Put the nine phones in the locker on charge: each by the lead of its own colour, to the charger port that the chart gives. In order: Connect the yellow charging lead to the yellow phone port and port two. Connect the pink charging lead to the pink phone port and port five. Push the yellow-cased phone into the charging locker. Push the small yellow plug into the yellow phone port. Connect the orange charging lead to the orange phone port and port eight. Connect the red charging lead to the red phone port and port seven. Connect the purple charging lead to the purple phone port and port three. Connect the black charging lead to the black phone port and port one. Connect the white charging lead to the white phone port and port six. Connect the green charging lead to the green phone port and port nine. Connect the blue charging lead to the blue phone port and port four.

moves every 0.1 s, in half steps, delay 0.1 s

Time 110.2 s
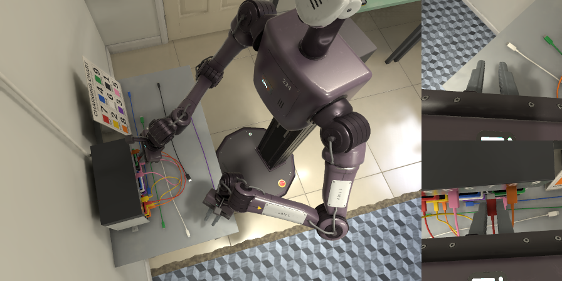C568 R446767334455588486472500596014e508748418 L511788280469581450415500552021e605736278

hold
hold
R497498503
R493500503
R490500500
R488498497
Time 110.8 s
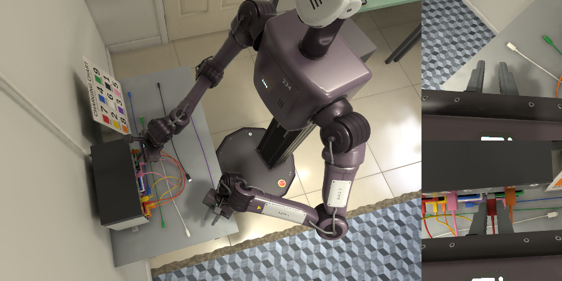C568 R444767334455588487472500596014e508748417 L511788281469581450415500552021e604736278

R484498496
R480498497500500502500
R478498497
R476498497
hold
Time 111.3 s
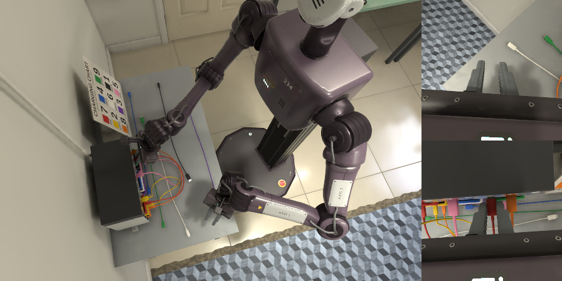C568 R442767333456589487471500596014e508747414 L512787281469581450415500552021e604736278

R484498498
hold
hold
R491498502
R499498504497500503510
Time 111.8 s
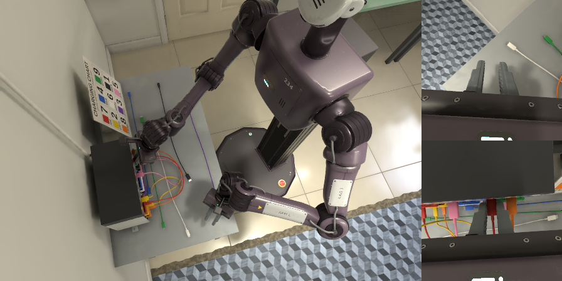C568 R442767333457589488471500596014e508747414 L512787281469581450415500552021e604736278

R501498504499500504507
hold
hold
hold
hold
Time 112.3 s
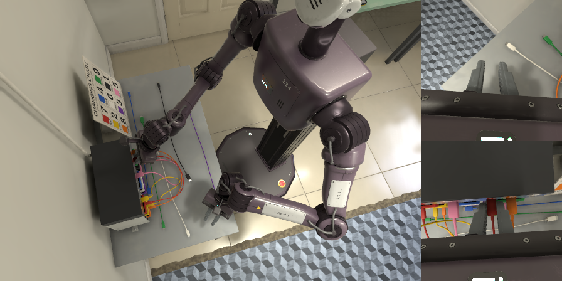C568 R441767333455588487471499596023e507747416 L511788281469581450415500552021e604736278

hold
hold
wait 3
R503500503
hold
R502498502
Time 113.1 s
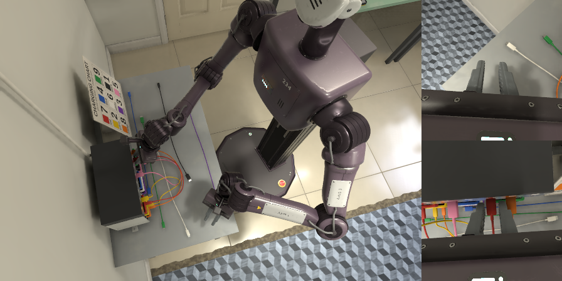C568 R442767334455588487471499596021e507747416 L511788281469581450415500552021e605736278

hold
R503496503
R515484507
R530472511
R548472515499500504500
R563480521496500507500
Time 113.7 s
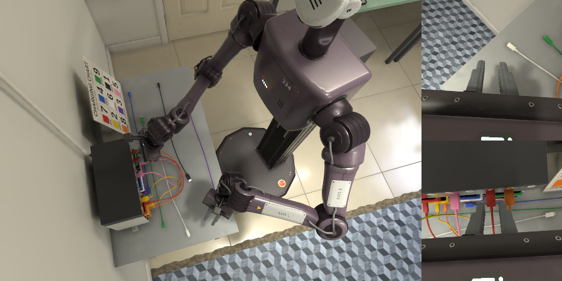C568 R448762335454588487471499596021e507747420 L511788281469581450415500552021e605736278

R574486525495500511500
R577490524497500512500
R565494521498500510500
R550496516498500508500
R529498509
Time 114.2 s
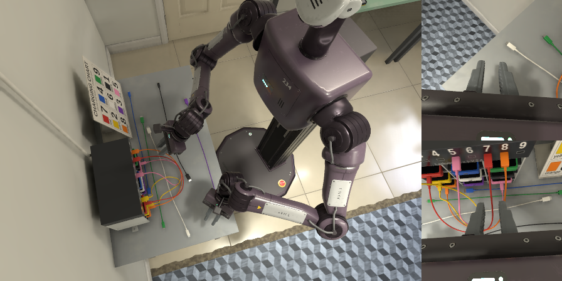C568 R465760341446583484471500596021e502744433 L511787281469581450415500552021e604736278

hold
hold
hold
R506506520500510500504 L505504513500490500500
R509516539500520500500 L510510527502478498500
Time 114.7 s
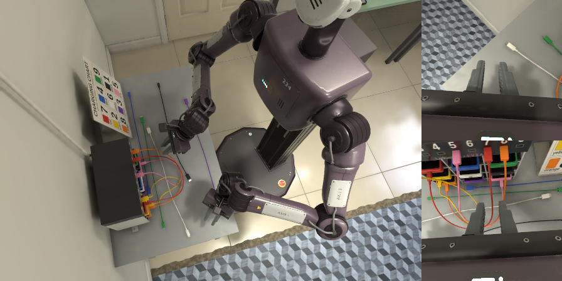C568 R467760342445582486474500597021e499742436 L512788281471581449413500550021e604738280

R510524556500526498500 L512512538502470498500
R512530564498532498500 L513514540502466498500
R513532567498534498500 L515516540502464498500
R514532565501534496500 L516518539504464499500
R514532565501536496500 L516518539504466499500e482524553
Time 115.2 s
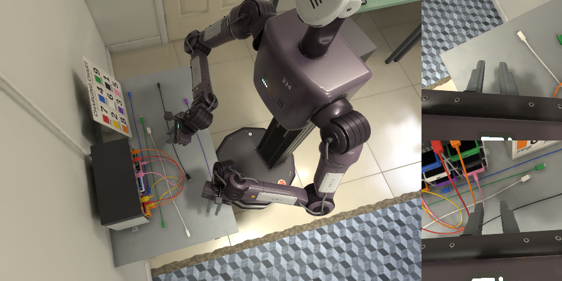C568 R470769359445583502503500600025e496737446 L515793292489583446402500520021e602751300

R514532565500536498500 L516516539504466499500e481520547
R516532565500534498500 L514516538504466501500e485512531
R516530565499534496500 L516520539504466501500e487506520
R514530565498534498500 L515524540504466501500e487504513
R516532565500534498500 L516528539504466501500e486502509
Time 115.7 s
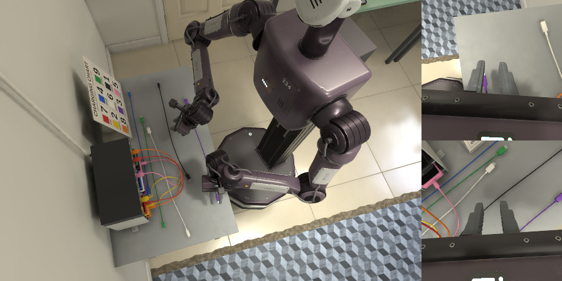C568 R473778377451585519536500593025e496734455 L519798302507585449401500487021e598754309

R516532565500534498500 L513532534504470501500e487502505
R516532565498534498500 L512534527502474500500e489500502
R514532565498534498500 L509522516502484500500e492500500
R514532563498534498500
R516532563498534498500
